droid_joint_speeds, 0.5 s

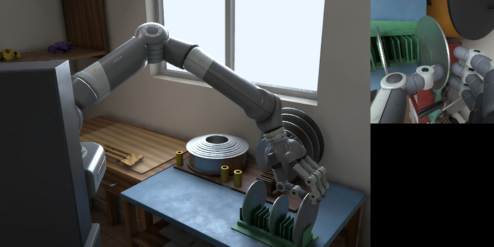R joints 38 65 -64 98 49 40 2, 59 -662 158, -32 -36 -88, -59 -65 48, 13, tips 0 7 164, 30 44 178, 0 44 178, -30 44 178. Torso joints 789. Base. Camera -867 -350 721, 94 1 -34, -1 -100 -4

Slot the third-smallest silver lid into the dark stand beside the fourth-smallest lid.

[0.00, 0.00, 0.00, 0.00, 0.00, 0.00, 0.00, 0.98, 0.000, 0.000, 0.000, 0.000, -0.022, -0.002, 0.000, -0.023, -0.002, 0.000, -0.022, -0.002, 0.000, 0.000, 0.000, 0.000]
